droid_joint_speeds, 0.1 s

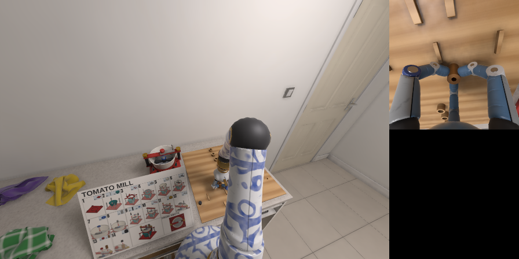R joints 25 27 2 123 0 29 -73, 407 -148 906, 0 1 -100, 65 76 1, 18, tips 0 -18 131, 14 8 131, -15 8 131. Torso joints 579. Base. Camera 24 125 1621, 78 -24 -57, -30 -96 0

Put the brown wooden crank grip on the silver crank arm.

[0.00, -0.09, 0.00, 0.00, 0.00, 0.09, 0.00, 0.98, 0.000, 0.000, 0.000, 0.012, 0.001, 0.008, 0.000, 0.000, 0.000, 0.000, 0.000, 0.000, 0.00]
